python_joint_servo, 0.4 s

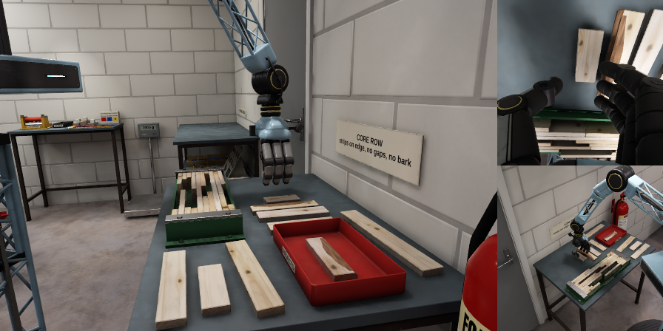R joints -32 61 5 89 -15 32 108, 658 412 86, 2 -5 -100, 50 -87 6, 51, tips 0 -38 176, 30 36 178, 0 36 178, -30 36 178. Torso joints 709. Camera 855 -523 336, -27 94 -22, 96 27 -3
arm.servo_j([-0.561, 1.061, 0.094, 1.547, -0.263, 0.564, 1.883])
arm.gripper.move(0.051)
arm.move_thumb(0.000, -0.038, 0.176)
arm.move_index(0.030, 0.036, 0.178)
arm.move_middle(0.000, 0.036, 0.178)
arm.move_ring(-0.030, 0.036, 0.178)
torso.move(0.709)

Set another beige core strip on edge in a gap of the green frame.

arm.servo_j([-0.564, 1.132, 0.076, 1.449, -0.239, 0.585, 1.910])
